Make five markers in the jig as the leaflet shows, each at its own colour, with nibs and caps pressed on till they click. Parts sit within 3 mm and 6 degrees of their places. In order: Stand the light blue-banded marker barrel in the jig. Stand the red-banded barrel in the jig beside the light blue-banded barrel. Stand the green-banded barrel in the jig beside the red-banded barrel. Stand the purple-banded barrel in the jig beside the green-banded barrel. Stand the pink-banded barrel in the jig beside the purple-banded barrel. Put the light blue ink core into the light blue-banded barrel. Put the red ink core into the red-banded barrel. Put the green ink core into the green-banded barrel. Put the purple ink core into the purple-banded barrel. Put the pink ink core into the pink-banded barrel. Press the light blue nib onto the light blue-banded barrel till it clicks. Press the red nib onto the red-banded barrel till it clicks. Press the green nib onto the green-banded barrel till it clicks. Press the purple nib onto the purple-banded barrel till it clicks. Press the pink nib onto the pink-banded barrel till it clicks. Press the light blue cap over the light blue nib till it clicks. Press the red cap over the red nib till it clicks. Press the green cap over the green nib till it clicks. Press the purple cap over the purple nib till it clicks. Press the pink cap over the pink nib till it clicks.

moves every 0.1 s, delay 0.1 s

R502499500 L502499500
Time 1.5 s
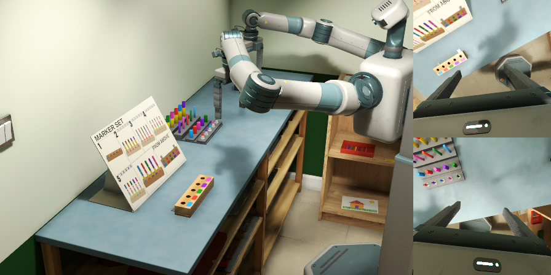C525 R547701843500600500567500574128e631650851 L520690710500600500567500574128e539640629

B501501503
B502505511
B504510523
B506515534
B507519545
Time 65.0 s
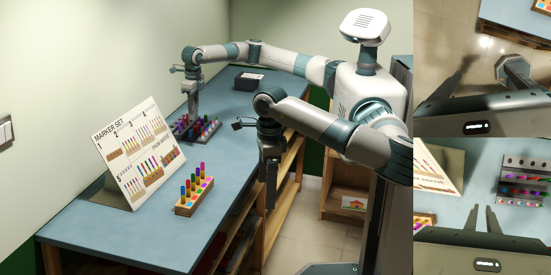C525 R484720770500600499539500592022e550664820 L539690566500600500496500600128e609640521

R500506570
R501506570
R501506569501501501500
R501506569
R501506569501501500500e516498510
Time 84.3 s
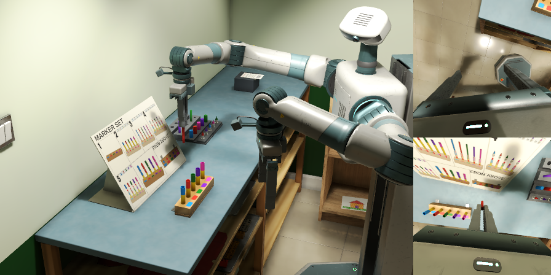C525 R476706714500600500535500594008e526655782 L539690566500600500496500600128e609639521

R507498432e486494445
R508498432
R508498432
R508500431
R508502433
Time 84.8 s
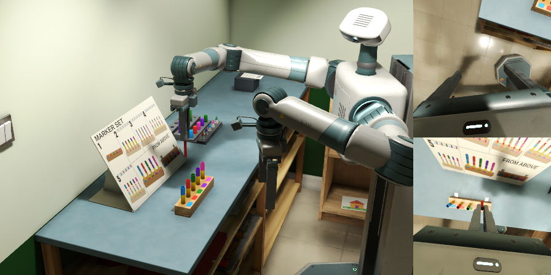C525 R479706681500600500535500594008e519652752 L539690566500600500496500600128e609640521

R507507439
R506511450
R504514467
R503514483
R502509494
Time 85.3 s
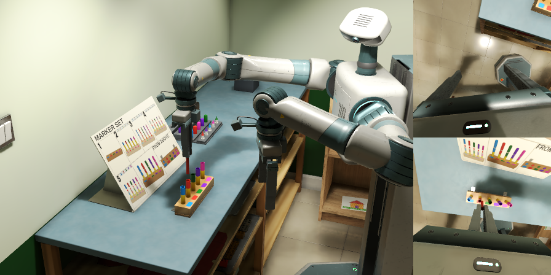C525 R482709659500600500535500594008e519653735 L539690566500600500496500600128e609640521

hold
R501501501
hold
hold
hold
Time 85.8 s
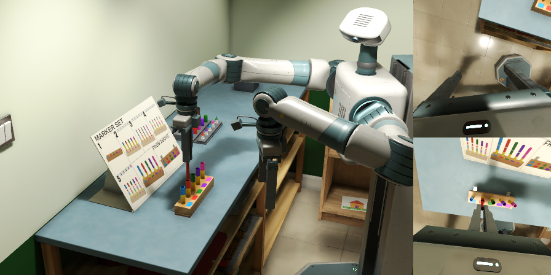C525 R482712657500600500535500594008e519655734 L539690566500600500496500600128e609640521

hold
hold
R502499503
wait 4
R501501501
R501503502
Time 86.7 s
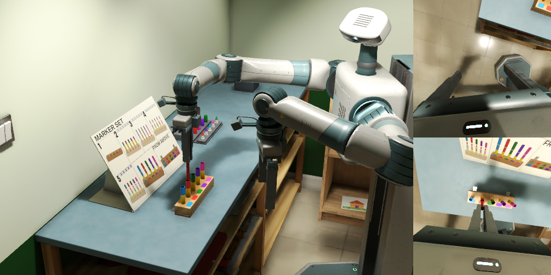C525 R482712658500600500535500594008e519655735 L539690566500600500496500600128e609640521

R501507502
R501510502
R501519501
R500527501
R501534501
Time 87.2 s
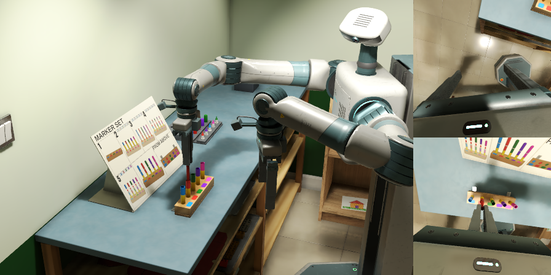C525 R482716658500600500535500594008e519657735 L539690566500600500496500600128e609640521

R501536501
R501530501
R501522501
R501511501
hold
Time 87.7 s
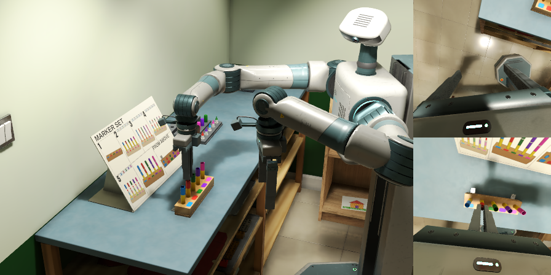C525 R482730658500600500535500594008e518665736 L539690566500600500496500600128e609640521

hold
hold
R501499501500500500514
hold
hold
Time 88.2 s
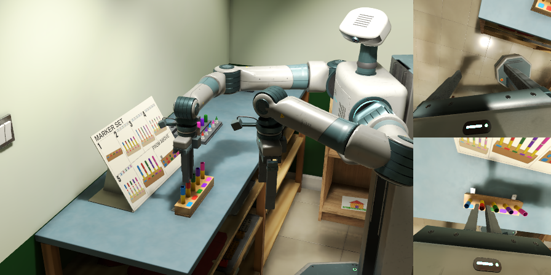C525 R482731658500600500535500594022e518666736 L539690566500600500496500600128e609640521

hold
R501498501
R501492504
R501487510
R501483525
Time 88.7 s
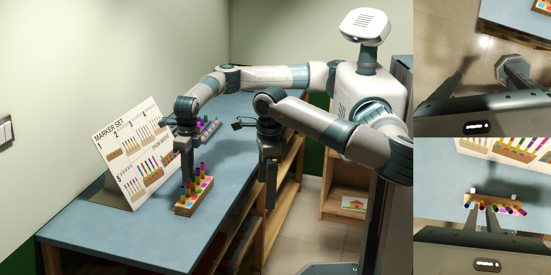C525 R482730658500600500535500594022e518666736 L539690566500600500496500600128e609640521

R501484541
R501487556
R501491564
R501495568
R501498568
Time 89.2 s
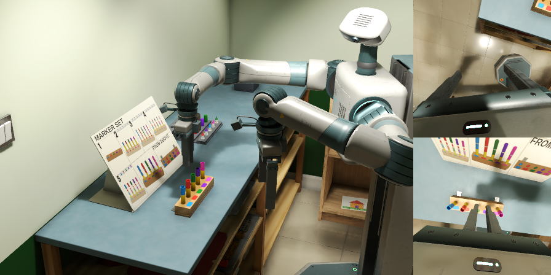C525 R481725678499600499535501594022e518663753 L539690566500600500496500600128e609640521

R501499568
R501500568
R501500569
R501500569
R501500568
